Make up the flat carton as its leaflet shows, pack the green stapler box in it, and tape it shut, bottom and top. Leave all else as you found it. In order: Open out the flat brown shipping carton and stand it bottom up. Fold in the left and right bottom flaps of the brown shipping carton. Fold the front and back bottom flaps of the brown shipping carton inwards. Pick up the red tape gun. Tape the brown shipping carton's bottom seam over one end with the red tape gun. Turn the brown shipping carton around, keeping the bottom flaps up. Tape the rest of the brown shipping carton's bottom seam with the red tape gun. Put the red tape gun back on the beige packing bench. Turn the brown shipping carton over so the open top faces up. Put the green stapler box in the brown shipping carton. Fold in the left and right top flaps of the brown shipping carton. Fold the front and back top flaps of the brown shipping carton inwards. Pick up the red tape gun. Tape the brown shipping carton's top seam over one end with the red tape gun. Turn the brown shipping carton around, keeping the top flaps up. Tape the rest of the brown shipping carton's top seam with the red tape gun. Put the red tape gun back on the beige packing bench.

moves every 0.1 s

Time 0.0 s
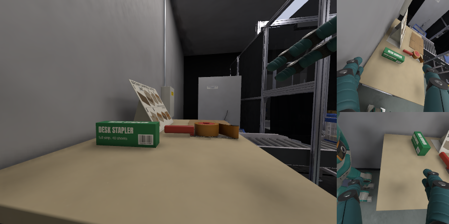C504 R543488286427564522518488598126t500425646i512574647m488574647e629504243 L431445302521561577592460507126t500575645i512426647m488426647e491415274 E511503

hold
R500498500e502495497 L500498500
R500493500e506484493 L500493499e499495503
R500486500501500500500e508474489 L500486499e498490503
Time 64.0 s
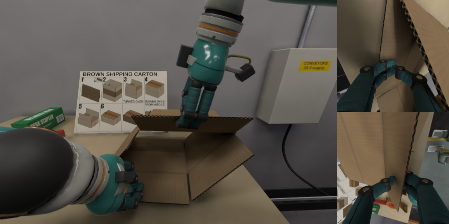C521 R507526312475594522504524403000t500499642i512513646m488515645e593481279 L479569306522578558487443581000t500501643i512499645m488499645e394509261 E500520

R481486501500504500500 L499508501t500486491i500511494m500513493e500503498
R465478500500505500500 Lt500488493i500509495m500511494
R455476501 L499503500t500485491i500510495m500513493
R452480501 Lt500482489i500512494m500516492
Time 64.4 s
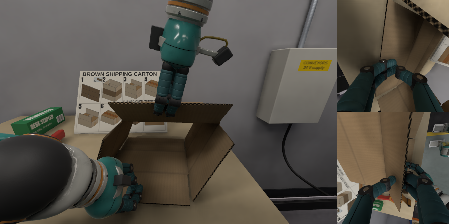C521 R494519312476594524499524403000t500499642i512513646m488515645e580477284 L478570306522578558487443581000t500502643i512500644m488499645e394509261 E500520

R451487501 Lt500481488i500513493m500516491
R450493501
R450500501 Lt500482489i500511494m500515492
R450506501 Li500511494
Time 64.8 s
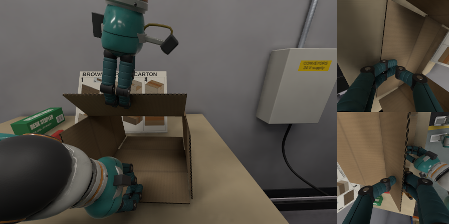C521 R473516313477594523499523403000t500499643i512513646m488515645e559474287 L478570306522578558487443581000t500501643i512501643m488499645e394509261 E500520

R451513501 Lm500515491
R453519500
R457525500
R460529500501500501500 Lt500481488i500511494
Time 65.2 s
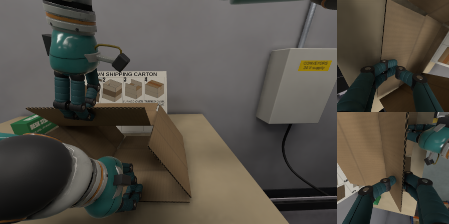C521 R453525313477595523499523403000t500499643i512512646m488515645e540476284 L478570307522578558487443581000t500502643i512501643m488499645e394509261 E500520

R466533501 Lm500515491
R473532500
R487520501 Lt500482489m500515492
R499508503t500515491i500483493m500482493 Lt500483490i500506496m500514492
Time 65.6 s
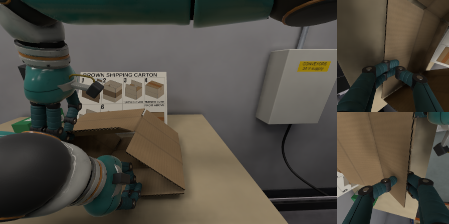C520 R442534313476594525499525403000t500501641i512514646m488520647e528481281 L477569307521578559487442581000t500501643i512505642m488500645e393509262 E500520

R514491504 Lt500485491i500504497m500514493
R527475503 Lt500488494i500501499m500511495
R538465501 Lt500491495i500501499m500508496
R544465498499501500500t500516490i500482492m500484494 Lt500490495
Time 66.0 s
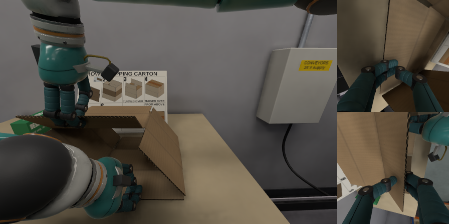C521 R452525313476594524499525403000t500500641i512513646m488517646e540476284 L478570306522579558487444582000t500501643i512502643m488499646e394509261 E500520

R548473498 Lt500491495
R551480499 Lt500489494i500504498m500510495
R554489499 Li500505498
R554496499 L500500498t500488493i500505497m500512494
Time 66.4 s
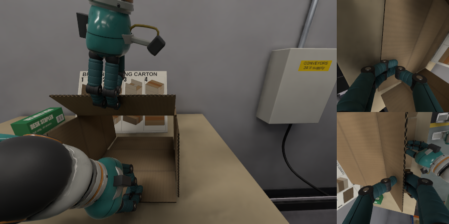C521 R473516312476594525498525403000t500500641i512513646m488517646e560473287 L478570306522578558487443581000t500501643i512502643m488498646e394509261 E500520

R547501499 L500493485t500487493
R536501499m500486495 L497486472499500499500
R520501499 L488481469493502495500t500487492i500506497m500513493e477482490
R507502499 L477480473486505491500t500488493m500512494e462462484
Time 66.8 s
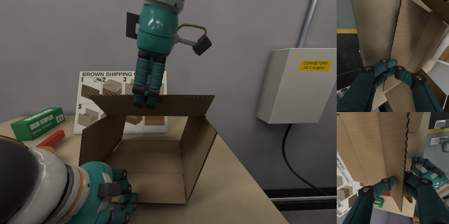C521 R488516312476594524498525403000t500500641i512513646m488516646e574475285 L476565297525580555486447584000t500500643i512501643m488498646e388507258 E500520

R501502500 L466479480481507490500t500487493e454445477
L458479487479507491500t500487492i500507496m500513493e457433474
L455476494480507496500t500488493i500507497m500512494e470430479
L455474500482507501500t500489493i500506497m500511494e483439484
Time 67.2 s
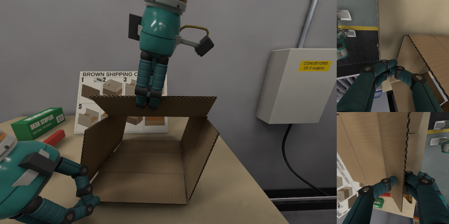C521 R489517312476594524498524403000t500500641i512513646m488517646e575475285 L460557290538588528491473596000t500500643i512501643m488498646e372481249 E500520

L456473502482507504500
L456473502482507505500t500490494i500505497
L469480500487505503500t500488493i500507497m500512494
Lt500487492i500507496m500513493
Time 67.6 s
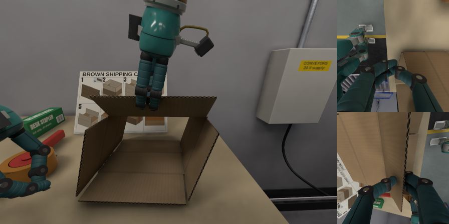C521 R489517312476594524498524403000t500500641i512513646m488517646e575475285 L443546289535594504500496600000t500500643i512501643m488498646e369466243 E500520

L498498500
Lt500488493i500506497m500512494
Lt500487492i500507496
L500500501
hold
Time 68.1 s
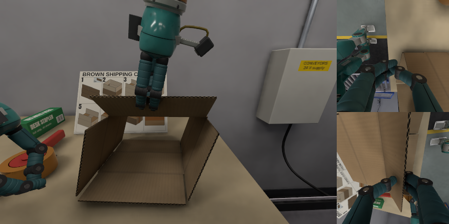C521 R489517312476594524498524403000t500501641i512513646m488517646e575475285 L443546289535594503501497600000t500500643i512502643m488498646e369466243 E500520

Rt500517489m500487495 L500500501
Lm500513493
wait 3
R501500499
R503500498 B501502500
R505500498 B503504501
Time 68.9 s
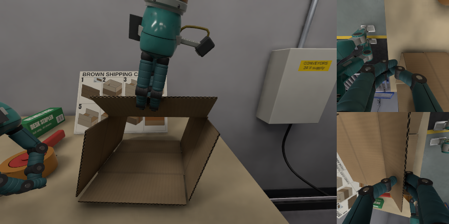C521 R489517312476594524498524403000t500501641i512513646m488517646e575475285 L443546290534594503501497600000t500500643i512502643m488498646e369466243 E500520

R505500498 B504505501
R507501497 L500501501 B504506502
R510501495 B504508502
R511500494 B505509502
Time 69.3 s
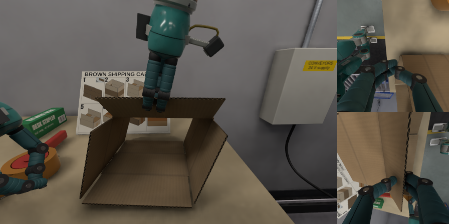C521 R492517310476594524498524403000t500501641i512513646m488517646e579475284 L443546290534594503501497600000t500500643i512502643m488498646e369466243 E500520

R511499494499501500500i500481491m500488496 B506510502
R512500494 B507512502
R514500493 B507513502
R514500492 B508513503
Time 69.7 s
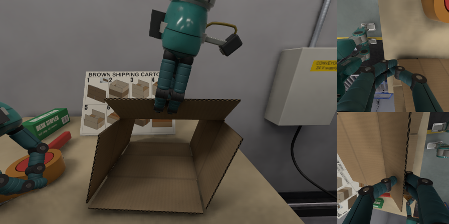C521 R498517307476594524497524403000t500501641i512514646m488517646e584475282 L443546290535594503501497600000t500500643i512502643m488498646e369466243 E500520

R515500492500501500500 B508513503
R517500492 L500500500 B508514503
R517500492 B508514503
R516500491 B509514503
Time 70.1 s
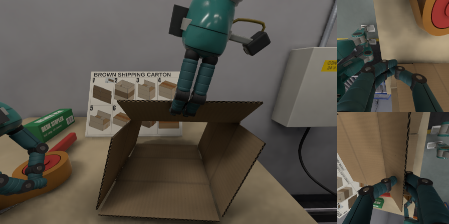C521 R505517304477594525496524403000t500501641i512514646m488517646e591476280 L443546290535594503501497600000t500500643i512502643m488498646e369466243 E500520

R516500491 B509514503
R516500492499501500500 B508514503
R515500492 B508514503
R515500492 B508513503
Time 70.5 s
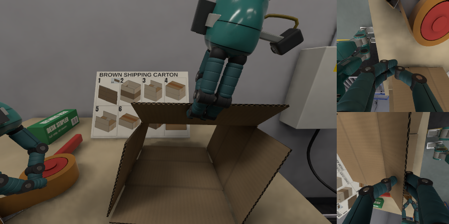C521 R512517300477594524495524403000t500501641i512514646m488517646e598476276 L443546290535594503501497600000t500500643i512502643m488498646e369466243 E500520

R514500492 B507512502
R513501493 B506511502
R512500493500501500500 B506511502
R511499494 B506510502
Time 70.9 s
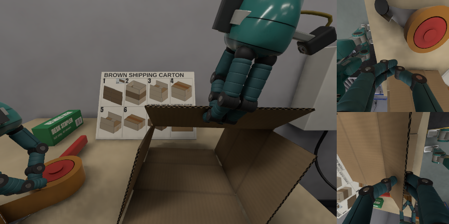C521 R517517297477594525495524403000t500501641i512514646m488517646e604476273 L443546290535594503501497600000t500500643i512502643m488498646e369466243 E500520

R509500495 B505508502
R508501496 B504506502
R507500497 B503505501
R505499497 B502504501
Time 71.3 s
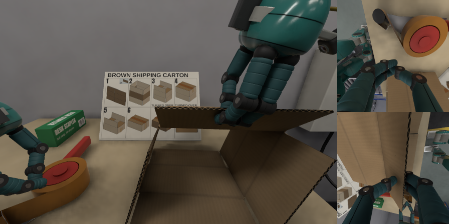C521 R521517295477594525494524403000t500501641i512514646m488517646e607475270 L443546290535594503501497600000t500500643i512502643m488498646e369466243 E500520

R502500498 B502503500
R501500499
hold
hold
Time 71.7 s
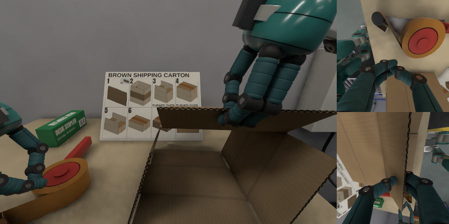C521 R522517295477594525494524403000t500501641i512514646m488517646e608475270 L443546290535594503501497600000t500500643i512502643m488498646e369466243 E500520

hold
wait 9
Rt500517488m500488496
hold
hold
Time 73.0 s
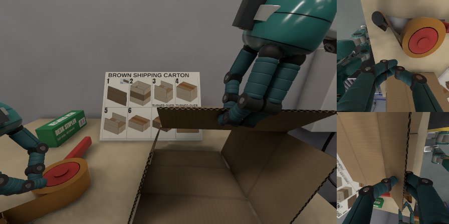C521 R522517295477594525494524403000t500501641i512514646m488517646e608475270 L443546290535594503501497600000t500500643i512502643m488498646e369466243 E500520

hold
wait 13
R498481501492500500500
R496463502484500500500i500480490 L500498500
R494461502482499501500 L500485501
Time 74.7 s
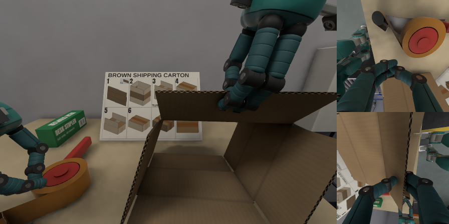C521 R521509295477596514494513401000t500501641i512514646m488517646e605471272 L443546290534594503501497600000t500500643i512502643m488498646e369466243 E500520

R494472501484499501500 L500471503
R496482500488499501500 L500460504
R497488500492499501500 L500456504
R497492500494500500500 L500454504
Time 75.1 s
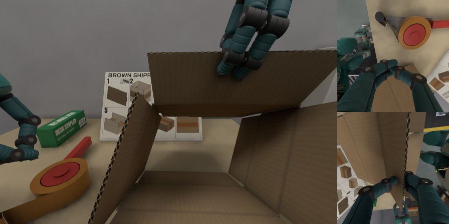C521 R519500295475597496496495400000t500501641i512514646m488517646e600468275 L443530291534594503500496600000t500500643i512502643m488498646e368460241 E500520

R497493500494500500500 L500454504
R496492500492500500500 L500454504
R495488501491500500500 L500457504
R489479502486499500500e479488510 L500470503
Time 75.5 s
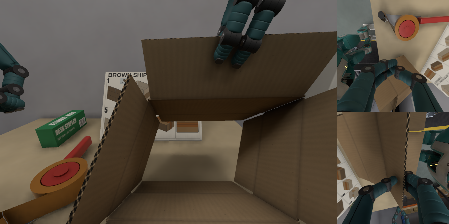C521 R517496295475596485496483401000t500501641i512513646m488517646e596466277 L443511293535594503501496600000t500500643i512502643m488498646e369454240 E500520

R484473505481498501500e471479512 L500485501
R482485516485498501500e470478510
R484502527492498500500e471488509 L500497501
R492513532498499500500e476499508 L503485507499500498500
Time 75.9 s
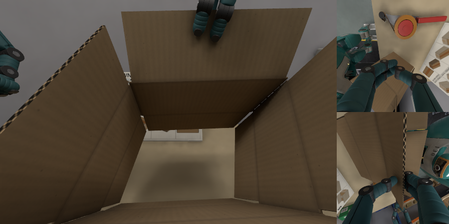C521 R510491301476590464499463407000t500502641i512513646m488518647e584459282 L443506293535594503501497600000t500500643i512502643m488498646e369453240 E500520

R498516533502500500500 L506473513498500496500
R501518535504500500500 L506473513498500495500
R501521536505500500500 L504481509498500496500
R501523535507500500500 L502490505
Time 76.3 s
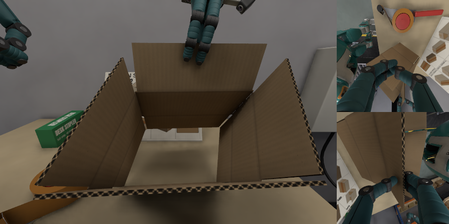C521 R510498316476591467500466406000t500502640i512513646m488518647e576462284 L445496298540592500501499600000t500500643i512502643m488498646e371452243 E500520

R501523531508500499500 L503497502e502496502
R500524523506500499500t500515491m500485495 L509501500
R499523517504501499500t500512493i500481492m500480491 L514500500
R499519514504501500500 L513499501
